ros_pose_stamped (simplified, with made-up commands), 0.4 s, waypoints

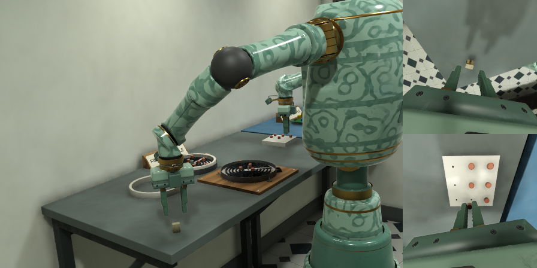R 391 -458 63, -1 -1 -100, 13 -99 1, 11. L 363 490 68, 1 0 -100, -71 -70 -1, 40. Base. Camera -312 1421 551, 51 -83 -23, -86 -51 -7
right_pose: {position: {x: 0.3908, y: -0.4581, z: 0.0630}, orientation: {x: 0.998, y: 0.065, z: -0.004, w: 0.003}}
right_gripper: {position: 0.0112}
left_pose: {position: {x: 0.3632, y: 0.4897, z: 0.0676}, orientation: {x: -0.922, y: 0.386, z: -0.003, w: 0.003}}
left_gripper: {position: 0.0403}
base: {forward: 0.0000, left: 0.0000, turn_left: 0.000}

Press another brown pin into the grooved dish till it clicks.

right_pose: {position: {x: 0.3767, y: -0.3695, z: 0.0971}, orientation: {x: 0.998, y: 0.065, z: -0.006, w: 0.002}}
right_gripper: {position: 0.0002}
left_pose: {position: {x: 0.3631, y: 0.4900, z: 0.0674}, orientation: {x: -0.922, y: 0.386, z: -0.003, w: 0.003}}
